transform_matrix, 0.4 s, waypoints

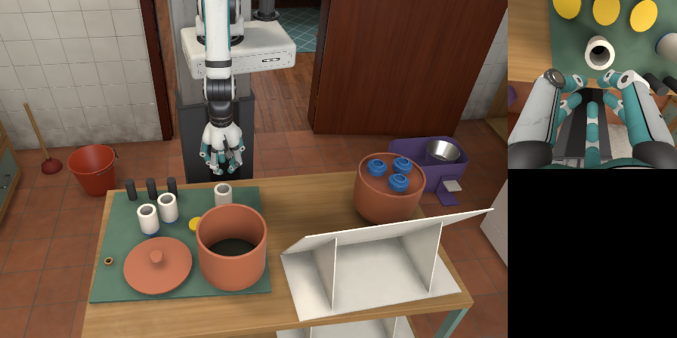R 403 -74 142, 0 1 -100, -84 -55 0, 34, tips 0 -25 146, 24 -8 146, 15 20 146, -14 20 147, -24 -8 146. Base. Camera 1265 -246 922, -71 21 -67, 28 96 1
matrix: 0.548 -0.836 -0.004 0.403 -0.836 -0.548 0.009 -0.074 -0.010 -0.002 -1.000 0.142; gripper: 0.034; thumb: 0.000 -0.025 0.146; index: 0.024 -0.008 0.146; middle: 0.015 0.020 0.146; ring: -0.014 0.020 0.147; little: -0.024 -0.008 0.146
base: 0.000 0.000 0.000

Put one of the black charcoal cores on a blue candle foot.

matrix: 0.206 -0.979 -0.002 0.360 -0.979 -0.206 -0.001 -0.224 0.000 0.002 -1.000 0.107; index: 0.024 -0.008 0.147; ring: -0.015 0.020 0.147; little: -0.024 -0.008 0.147
